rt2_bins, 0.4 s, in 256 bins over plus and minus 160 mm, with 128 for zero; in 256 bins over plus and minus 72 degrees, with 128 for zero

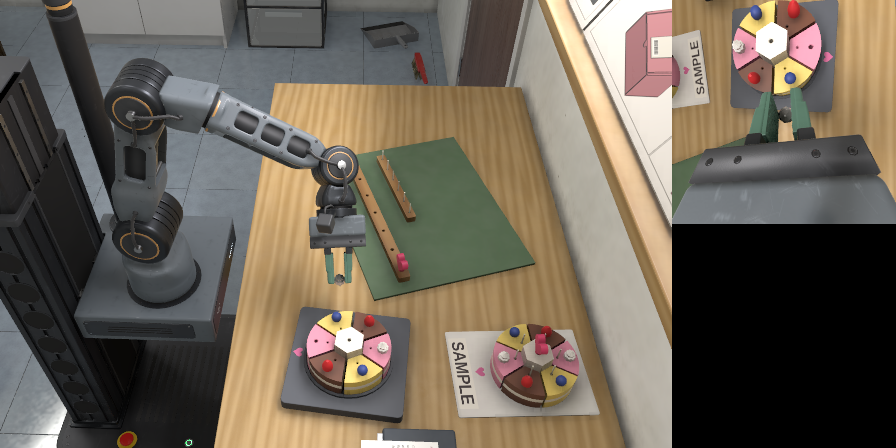R 444 -158 123, 7 -70 -71, -100 -7 -3, 18. Base. Camera 467 -886 1002, -3 70 -72, 100 4 0

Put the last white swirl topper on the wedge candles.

0 104 65 123 128 130 104 209 128 128 128
